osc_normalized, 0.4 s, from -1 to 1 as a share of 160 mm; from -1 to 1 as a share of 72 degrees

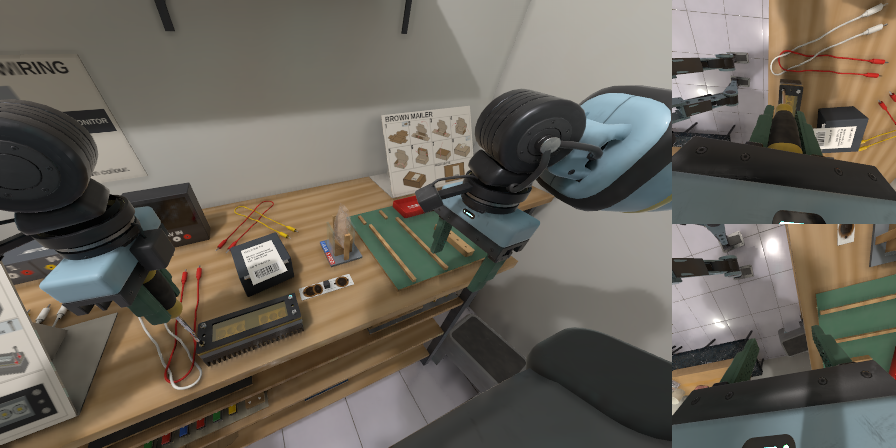R 349 -301 191, -1 0 -100, 100 0 -1, 75. L 436 128 195, -1 -1 -100, 99 -14 0, 29. Base. Head -21 39. Camera 193 -31 471, 72 -28 -63, -36 -93 0

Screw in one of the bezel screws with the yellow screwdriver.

[0.000, 0.000, 0.000, 0.000, 0.000, 0.000, -0.36, 0.008, -0.012, -0.001, 0.003, -0.003, -0.699, 1.00, 0.000, 0.000, 0.000, 0.000, 0.000]
